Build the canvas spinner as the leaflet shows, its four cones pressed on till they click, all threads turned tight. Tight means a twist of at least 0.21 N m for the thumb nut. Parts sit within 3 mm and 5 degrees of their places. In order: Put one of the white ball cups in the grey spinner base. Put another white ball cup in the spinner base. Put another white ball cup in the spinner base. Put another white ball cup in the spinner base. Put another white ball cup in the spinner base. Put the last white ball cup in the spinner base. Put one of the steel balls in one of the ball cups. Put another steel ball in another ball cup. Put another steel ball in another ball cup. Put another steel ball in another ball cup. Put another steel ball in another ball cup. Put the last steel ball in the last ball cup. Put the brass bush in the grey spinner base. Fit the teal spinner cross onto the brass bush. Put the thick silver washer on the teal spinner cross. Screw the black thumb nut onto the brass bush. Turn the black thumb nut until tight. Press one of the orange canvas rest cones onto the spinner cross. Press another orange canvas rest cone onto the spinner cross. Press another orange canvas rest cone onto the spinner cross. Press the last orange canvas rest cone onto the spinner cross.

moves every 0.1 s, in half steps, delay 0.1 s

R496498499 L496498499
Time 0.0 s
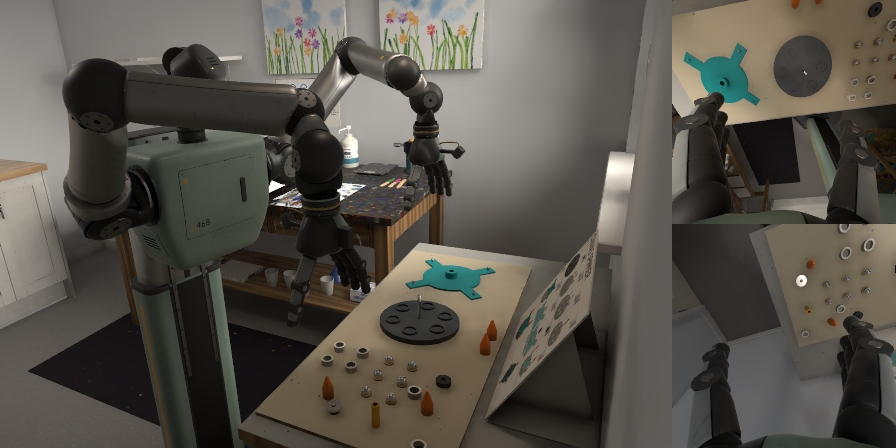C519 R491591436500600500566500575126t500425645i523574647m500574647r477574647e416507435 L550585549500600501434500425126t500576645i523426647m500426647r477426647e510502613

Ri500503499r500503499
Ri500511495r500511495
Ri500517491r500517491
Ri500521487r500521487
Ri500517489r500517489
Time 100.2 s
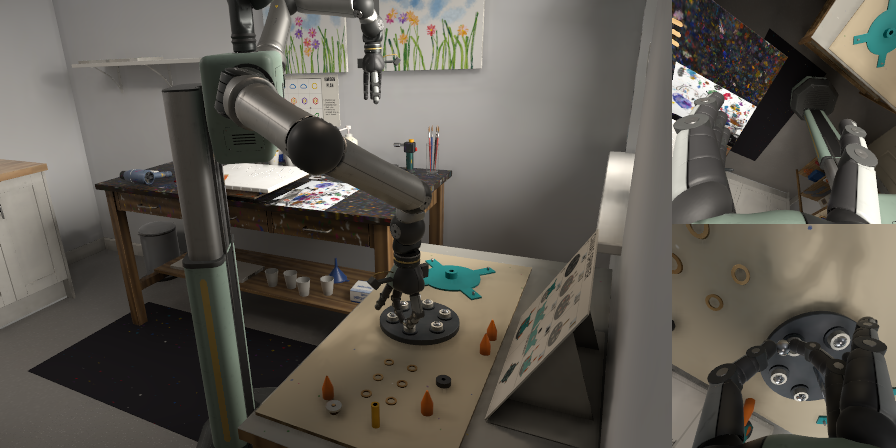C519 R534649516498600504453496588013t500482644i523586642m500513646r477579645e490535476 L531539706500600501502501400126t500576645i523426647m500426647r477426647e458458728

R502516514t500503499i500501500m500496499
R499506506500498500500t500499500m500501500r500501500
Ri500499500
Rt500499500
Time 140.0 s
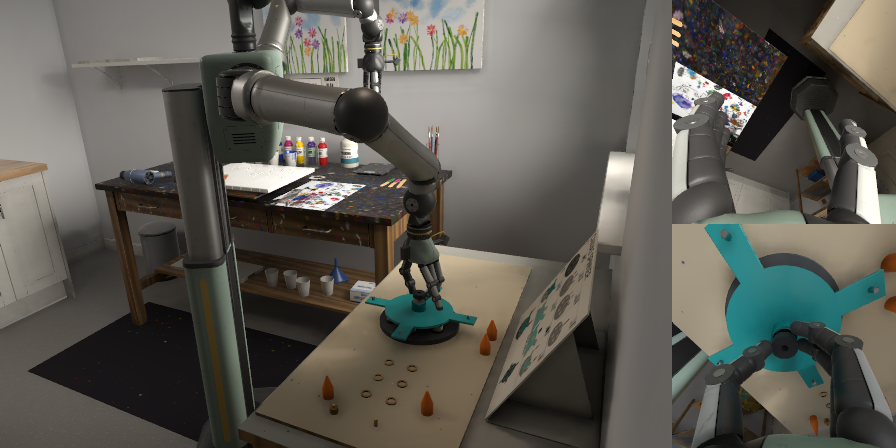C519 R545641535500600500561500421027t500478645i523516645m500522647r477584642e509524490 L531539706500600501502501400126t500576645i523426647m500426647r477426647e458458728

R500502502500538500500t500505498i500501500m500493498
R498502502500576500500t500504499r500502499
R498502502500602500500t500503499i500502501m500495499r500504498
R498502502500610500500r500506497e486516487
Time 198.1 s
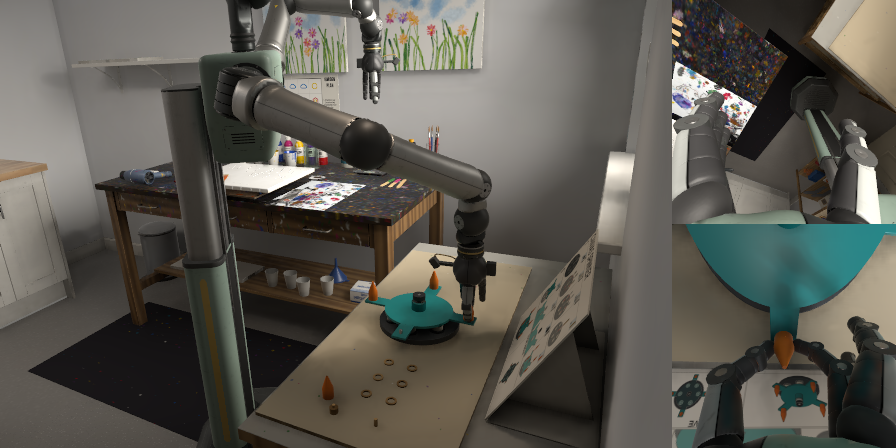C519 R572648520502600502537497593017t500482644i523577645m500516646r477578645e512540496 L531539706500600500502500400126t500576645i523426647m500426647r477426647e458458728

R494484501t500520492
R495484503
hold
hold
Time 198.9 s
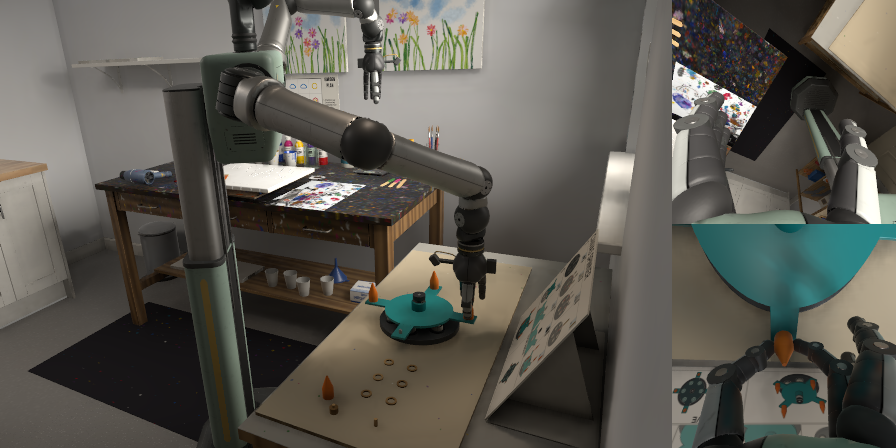C519 R572646520501600502537497593018t500481644i523577645m500517646r477578645e511539495 L532539706499600501502501400126t500576645i523426647m500426647r477426647e458458728

hold
R496496501t500499500
R496476501m500500499e497484491
R492452501t500497500i500503499m500503500r500503499
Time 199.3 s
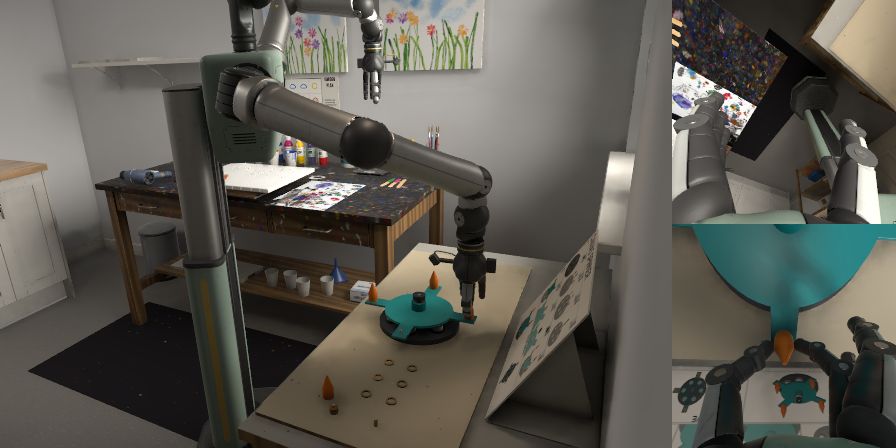C519 R572645520501600502537497593022t500479645i523577645m500519646r477578645e511539495 L531539706500600501502501400126t500576645i523426647m500426647r477426647e458458728

R475432490t500495500i500510495m500506500r500510495
R453428476500502500500t500495500i500514493r500514492
R432438462500504500500i500514492r500517489
R415460453500504502500i500512492r500515489
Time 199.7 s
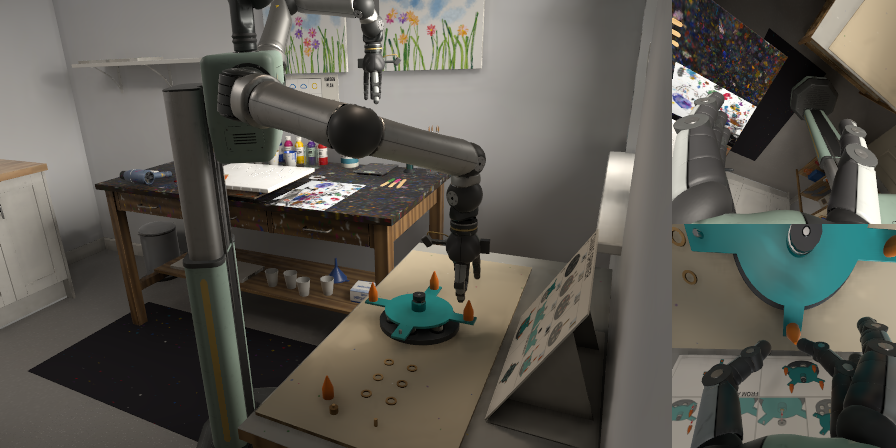C519 R566631516502600502538497593031t500475645i523588640m500523646r477588640e506531487 L531539706499600500502500400126t500576645i523426647m500426647r477426647e458458728

R406478447500504502500i500511492m500501500r500511492
R406490447500504502500t500499500i500509493r500506495
R406500447500504502500r500503497
R406506447502504500500
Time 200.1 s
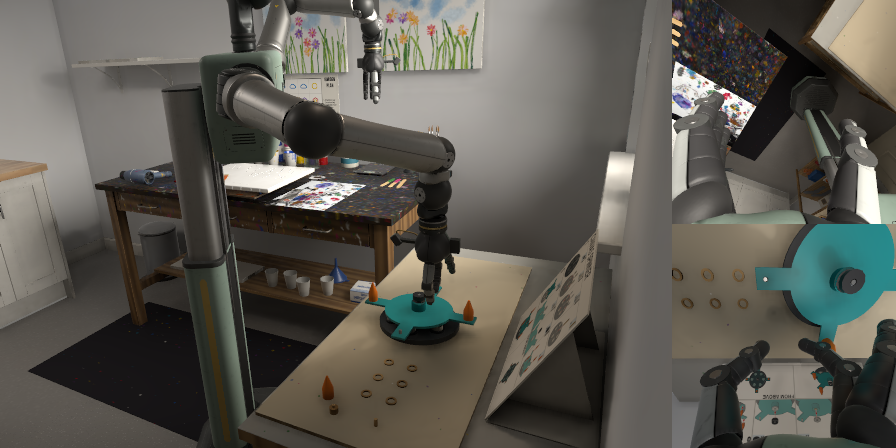C519 R546626504502600502540498591033t500474645i523600631m500525646r477601631e488527473 L531539706500600501502501400126t500576645i523426647m500426647r477426647e458458728

R404510447502504500500r500501499
R406512447500504502500i500501499
R406516447500504502500
R408522447500504500500
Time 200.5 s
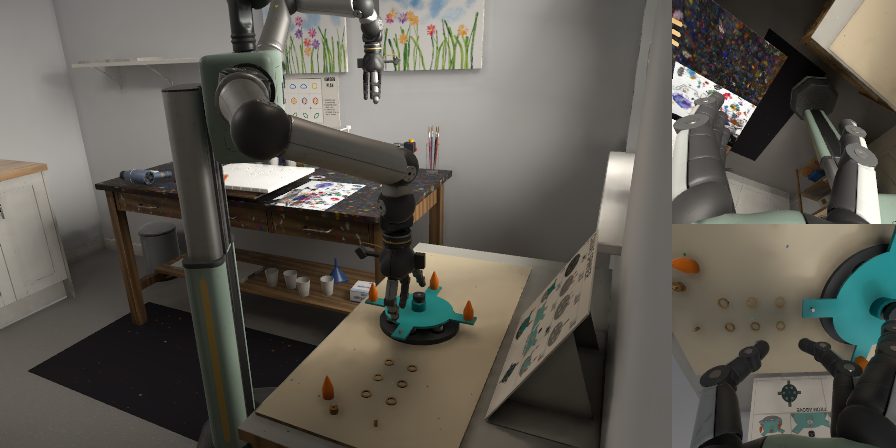C519 R525629491502600502543497590033t500474645i523602629m500525646r477602629e467525465 L531539706500600501502501400126t500576645i523426647m500426647r477426647e458458728

R410526448500504500500
R408528447500504500500
R410532448e425486497 Le506490487
R411538450500504500500
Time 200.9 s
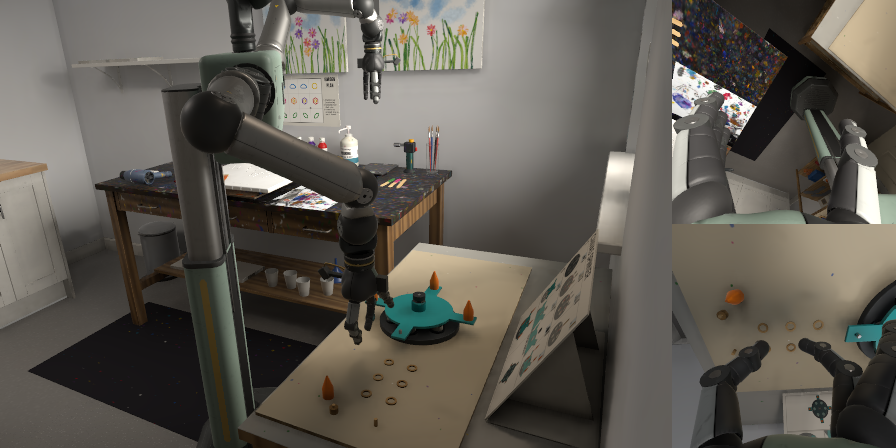C519 R505635479502600502546497589033t500473645i523602629m500525646r477602629e448520462 L531539706500600501502501400126t500576645i523426647m500426647r477426647e459458728

R422542456
R433542464500504500500
R457538476
R474534487
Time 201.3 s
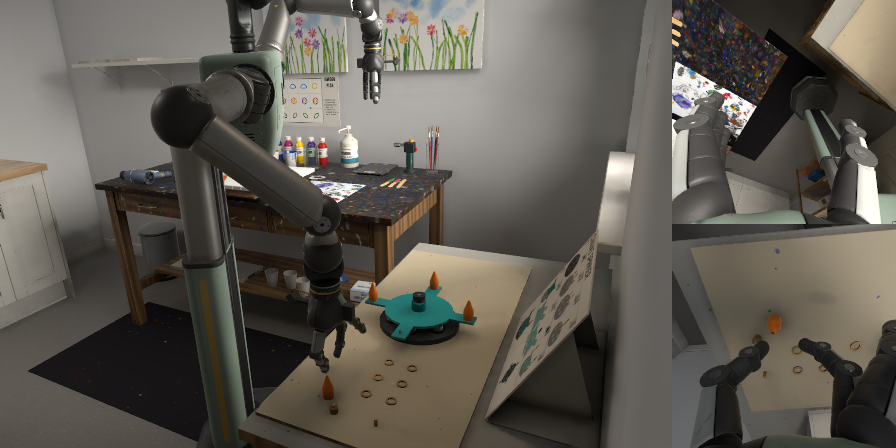C519 R489644470502600502548497588033t500473645i523602629m500525646r477602629e437518462 L531539706500600501502501400126t500576645i523426647m500426647r477426647e459458728

R489518496
R496506501
hold
hold
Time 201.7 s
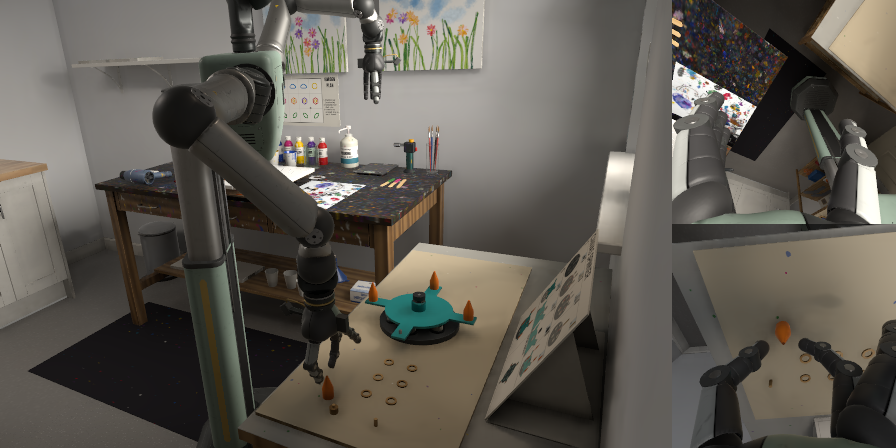C519 R488647468502600502548497588033t500473645i523602629m500525646r477602629e437518462 L531539706499600501502501400126t500576645i523426647m500426647r477426647e459458728

R500524502
R502546500
R504548501
R502538502t500501500m500499500
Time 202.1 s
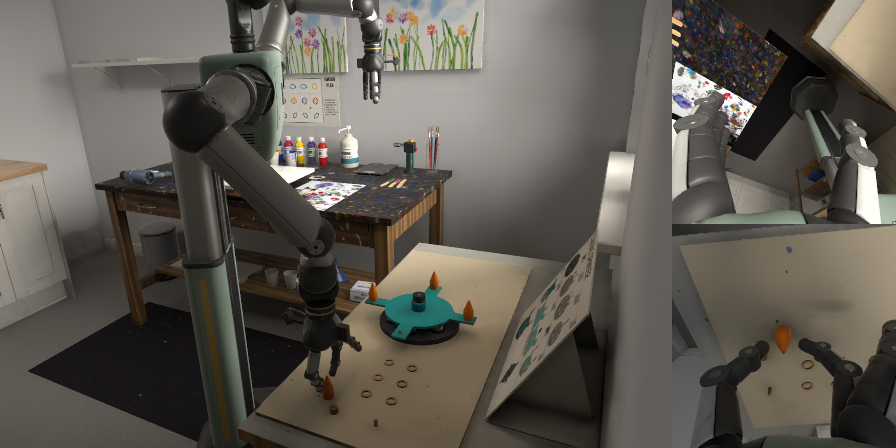C519 R488654468502600503548497588033t500473645i523602629m500525646r477602629e441520462 L531539706500600501502501400126t500576645i523426647m500426647r477426647e459458728

R499522504t500505500m500496500
R495508503m500492500
Rm500496500
Rt500505500m500496500
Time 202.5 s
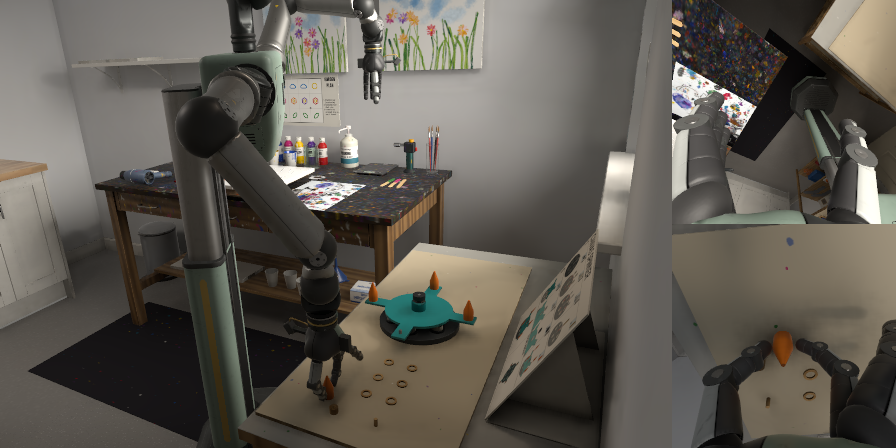C519 R488658468502600502548497587025t500477645i523602629m500520646r477602629e446522462 L531539706500600501502501400126t500576645i523426647m500426647r477426647e459458728

Rm500496500
Rt500504500
Rt500509497i500498502m500486495r500498502
Rt500518492i500495504m500473486r500494505
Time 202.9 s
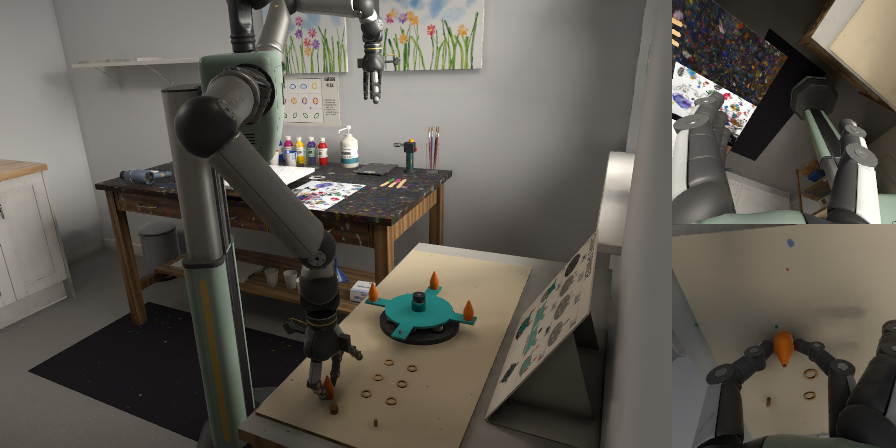C519 R488658468502600502548497588021t500480645i523602629m500518647r477602629e445522462 L531539706500600501502501400126t500576645i523426647m500426647r477426647e459458728

R499498504t500521490i500494505m500469483
R501478506t500518492i500494505m500473486r500494505
R508452512t500519492i500494505m500472487r500494505
R523434528i500493505r500493505
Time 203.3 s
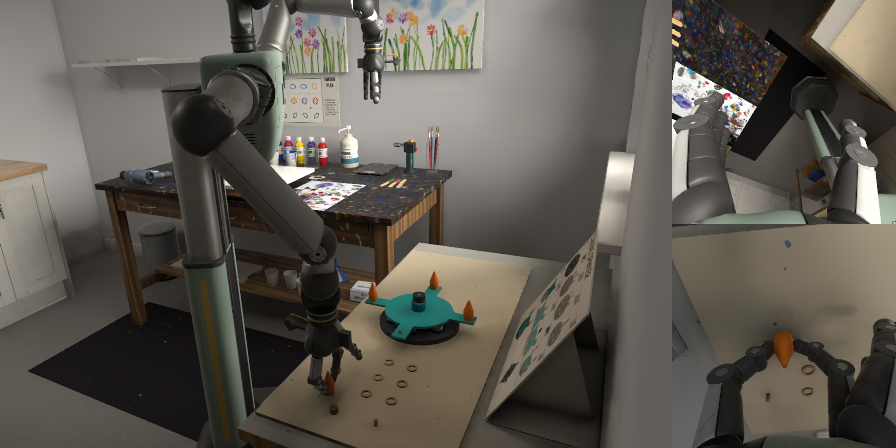C519 R489654468502600502548497588017t500481644i523596634m500516646r477596635e444521462 L531539706499600501502501400126t500576645i523426647m500426647r477426647e459458728

R542426548i500493505m500472486r500493505
R558434563i500493504r500493504
R567450568i500493504r500494504
R575462574i500493504m500472487r500495503
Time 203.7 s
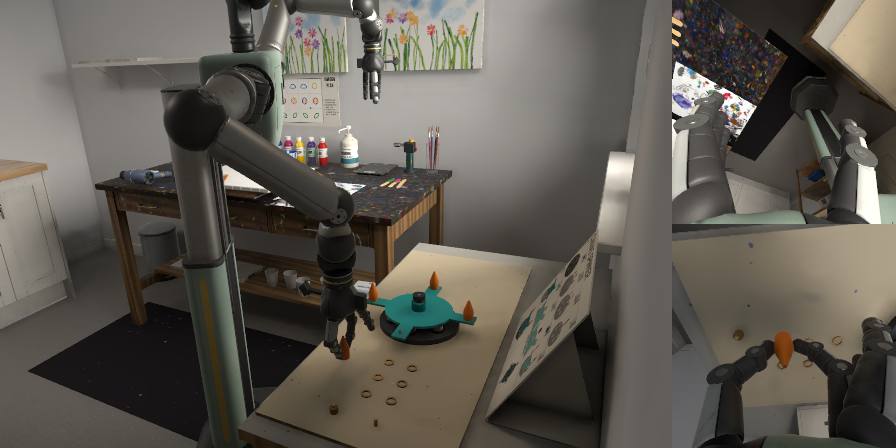C519 R499639479502600502548497588017t500481644i523588640m500517646r477588640e442519462 L531539706500600501502501400126t500576645i523426647m500426647r477426647e459458728

R576472576i500493504r500495503
R579480581i500494503r500497501
R575488580
R569498573t500518493i500497501m500473487r500498501e588516519
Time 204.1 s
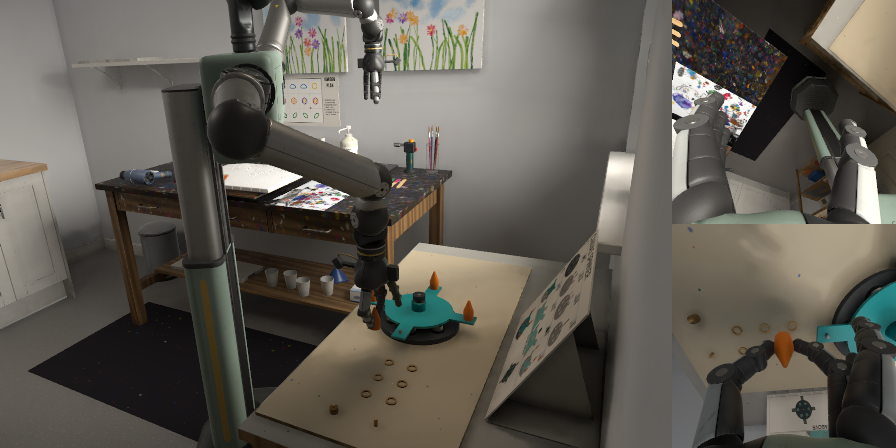C519 R516634495502600502548497588017t500481644i523580644m500517646r477582643e458524463 L531539706500600501502501400126t500576645i523426647m500426647r477426647e459458728

R560508563i500498501r500496502
R543518544
R522524528
R508514514
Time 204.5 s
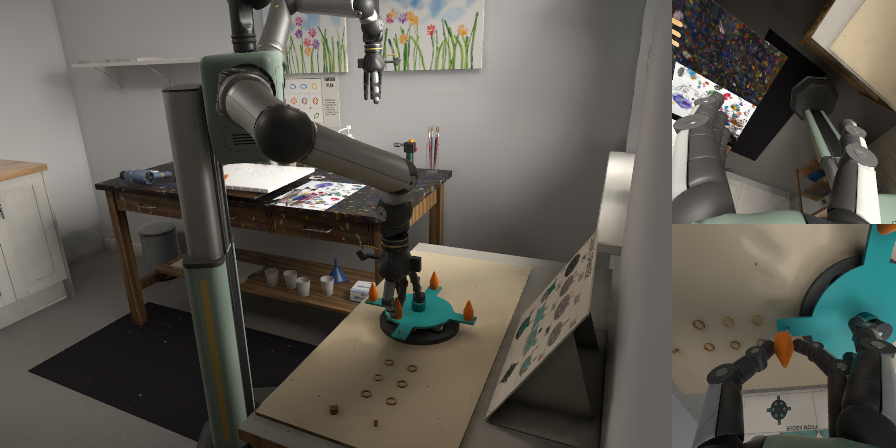C519 R528636507501600502548497588017t500481644i523578645m500517646r477579645e476527468 L532539706499600501502501400126t500576645i523426647m500426647r477426647e458458728

R499504506
hold
hold
R500518502t500517493m500474488r500499500
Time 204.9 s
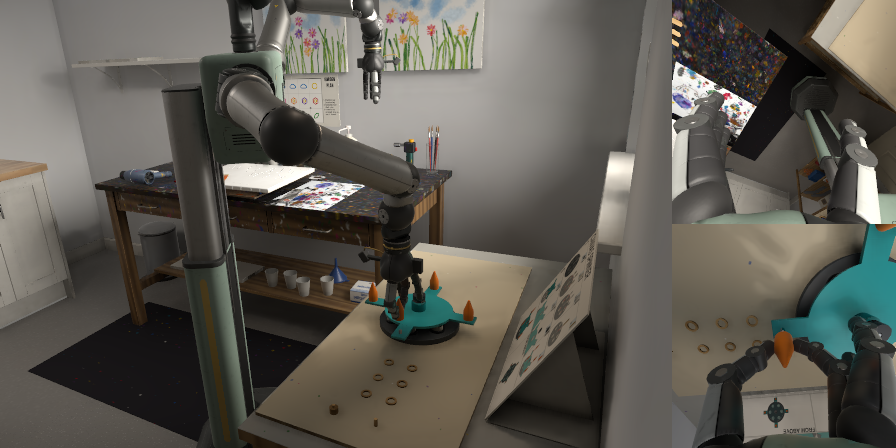C519 R529637508502600503548497587017t500481644i523578645m500517646r477579645e478528469 L531539706500600501502501400126t500576645i523426647m500426647r477426647e458458728

R500536500
R500536500498500500500
R500526500
R498522502
